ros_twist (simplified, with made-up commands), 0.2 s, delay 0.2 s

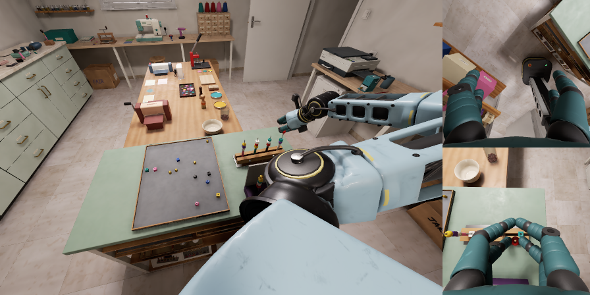R 192 -668 191, 45 -38 -81, -65 -76 0, 0, tips 19 -7 130, 19 6 130, -19 11 131, -19 -15 131. L 402 318 359, 0 0 -100, 0 -100 0, 112, tips 19 66 131, 19 -66 131, -19 -66 131, -19 66 131. Base. Head -54 46. Camera 98 -66 621, 40 -57 -72, -81 -58 0

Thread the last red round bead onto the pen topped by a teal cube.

right_twist: {linear: {x: -0.002, y: -0.002, z: -0.001}, angular: {x: 0.00, y: 0.00, z: 0.00}}
right_gripper: {position: 0.000}
right_thumb: {thumb_x: 0.000, thumb_y: 0.000, thumb_z: 0.000}
right_index: {index_x: 0.000, index_y: 0.000, index_z: 0.000}
right_middle: {middle_x: 0.000, middle_y: 0.000, middle_z: 0.000}
right_ring: {ring_x: 0.000, ring_y: 0.000, ring_z: 0.000}
left_twist: {linear: {x: 0.000, y: -0.002, z: 0.001}, angular: {x: 0.00, y: 0.00, z: 0.00}}
left_gripper: {position: 0.112}
left_thumb: {thumb_x: 0.000, thumb_y: 0.000, thumb_z: 0.000}
left_index: {index_x: 0.000, index_y: 0.000, index_z: 0.000}
left_middle: {middle_x: 0.000, middle_y: 0.000, middle_z: 0.000}
left_ring: {ring_x: 0.000, ring_y: 0.000, ring_z: 0.000}
cmd_vel: {linear: {x: 0.000, y: 0.000}, angular: {z: 0.00}}
head: {pan: 0.00, tilt: 0.00}
